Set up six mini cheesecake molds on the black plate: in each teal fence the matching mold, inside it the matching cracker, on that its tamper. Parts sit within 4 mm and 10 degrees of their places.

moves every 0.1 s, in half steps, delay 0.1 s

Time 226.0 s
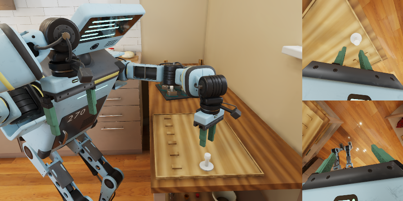C523 R447569368501600500450500414110e387544330 L544616404499600500424500435039e522573479

L505508485
L502504495
hold
hold
hold
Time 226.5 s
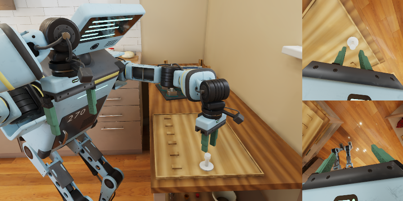C523 R447569368501600500450500414110e387544330 L544617401500600500424500435039e519573473

L500510500500500500494
L500524500
L500542500
L500552500
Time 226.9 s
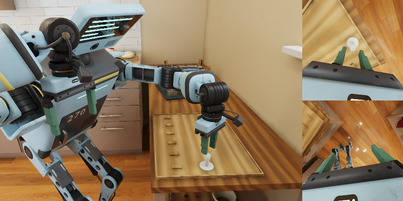C523 R447569368501600500450500414110e387544330 L544622401500600500424500435039e519575474

L500544500
L500528500
L500514500
hold
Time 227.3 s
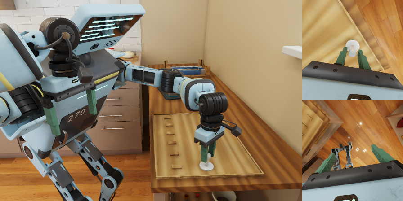C523 R447569368501600500450500414110e387544330 L544629401500600500424500435033e519579474

hold
L500500500500500500480
hold
hold
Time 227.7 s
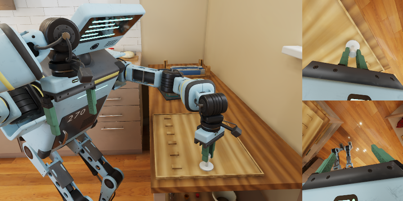C523 R447569368501600500450500414110e387544330 L544629401500600500424500435020e519579474

hold
L500500500500500500491
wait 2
L500486500
L500466500
L500436506
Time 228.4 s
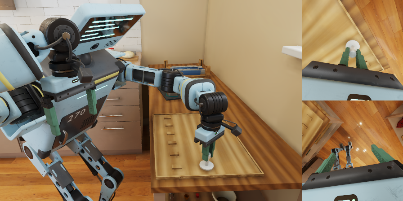C523 R447569368501600500450500414110e387544330 L544625401500600500424500435020e519577474

L500416517
L501410540
L498420565
L499442591e537470595
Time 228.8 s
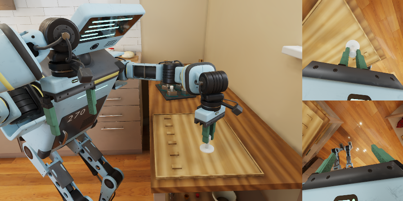C523 R447569368501600500450501414110e387544330 L544607409501600500424501435020e523569482

L498464604499500503500e536472613
L499482612e530486619
L500494614e520488617
L498502615e511488616
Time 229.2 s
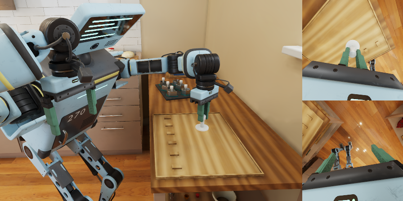C523 R447569369501600500450500414110e387544330 L544602429501600499424500435020e529565501

L498500615e503498611
L498502615e496508609
L498502615
L498502615
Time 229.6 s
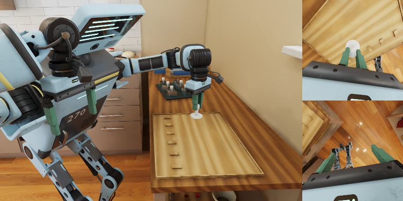C523 R447569368501600500450501414110e387544330 L544602454501600499424500435020e530565526

L498502615
L498500615
L500500614
L500500614
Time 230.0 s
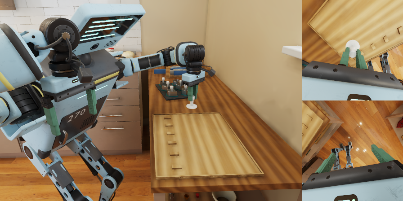C523 R447569368501600500450501414110e387544330 L544602479501600499424500435020e524567548

L499500612
L497502613
L497500613
L500500614
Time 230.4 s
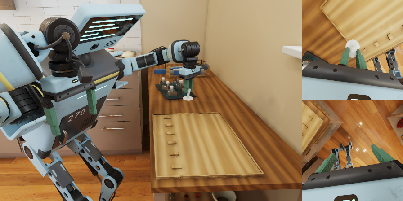C523 R447569368501600500450501414110e387544330 L543603503500600499424500435020e512570568

L500500614503500501500
L499500612
L499500612
L498500615
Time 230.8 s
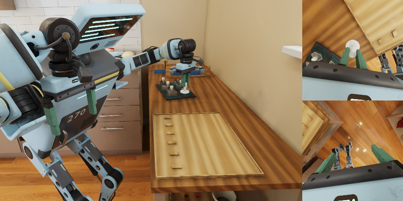C523 R447569368501600500450501414110e387544330 L543603528500600500424500435020e498572583

L498498615
L498500615e442510533
L499500612e447512525
L499500612e450506522
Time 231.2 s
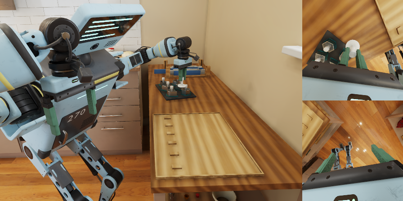C523 R447569368501600500450501414110e387544330 L543603553500600500424500435020e483574592

L497500613e449486518
L498500615e455474516
L498500615e461464511
L500498614e466456507
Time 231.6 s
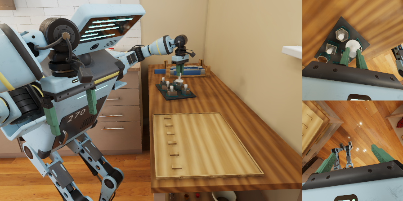C523 R447569368501600500450500414110e387544330 L543603580500600499424499435020e470570596

L499498612503500501500e475454501
L499498612e491470499
L499500612e499488498
L499506612e512502497
